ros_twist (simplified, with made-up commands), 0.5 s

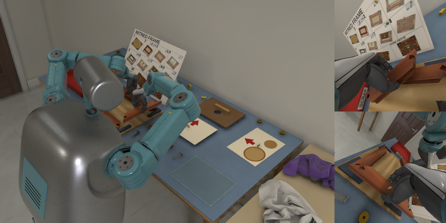R 495 170 81, 0 0 -100, -1 100 0, 34, tips 15 23 124, 22 72 125, 4 73 125. L 562 321 86, 1 0 -100, -86 -50 0, 34, tips 15 -23 124, 22 -72 125, 4 -72 125. Base. Camera -282 -847 973, 56 59 -58, 73 -68 0

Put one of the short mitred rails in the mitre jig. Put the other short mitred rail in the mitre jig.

right_twist: {linear: {x: 0.000, y: 0.000, z: 0.000}, angular: {x: 0.00, y: 0.00, z: 0.00}}
right_gripper: {position: 0.020}
right_thumb: {thumb_x: 0.000, thumb_y: 0.000, thumb_z: 0.000}
right_index: {index_x: 0.000, index_y: 0.000, index_z: 0.000}
right_middle: {middle_x: 0.000, middle_y: 0.000, middle_z: 0.000}
left_twist: {linear: {x: 0.000, y: 0.000, z: 0.000}, angular: {x: 0.00, y: 0.00, z: 0.00}}
left_gripper: {position: 0.019}
left_thumb: {thumb_x: 0.000, thumb_y: 0.000, thumb_z: 0.000}
left_index: {index_x: 0.000, index_y: 0.000, index_z: 0.000}
left_middle: {middle_x: 0.000, middle_y: 0.000, middle_z: 0.000}
cmd_vel: {linear: {x: -0.027, y: 0.039}, angular: {z: -0.004}}
